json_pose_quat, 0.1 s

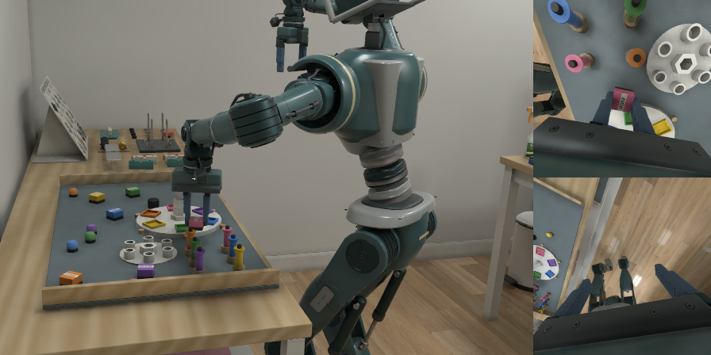R 378 -174 389, 0 0 -100, 0 -100 0, 110. L 251 402 73, 0 0 -100, 83 55 0, 31. Base. Camera -640 1410 557, 55 -79 -27, -82 -58 4
{"right": {"position": [0.378, -0.174, 0.389], "rotation": [0.000, 1.000, 0.000, 0.000], "gripper": 0.110}, "left": {"position": [0.251, 0.402, 0.073], "rotation": [0.000, -0.474, -0.881, -0.002], "gripper": 0.031}, "base": [0.000, 0.000, 0.000]}

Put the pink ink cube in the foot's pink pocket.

{"left": {"position": [0.278, 0.383, 0.105], "rotation": [0.000, -0.456, -0.890, -0.002], "gripper": 0.022}}
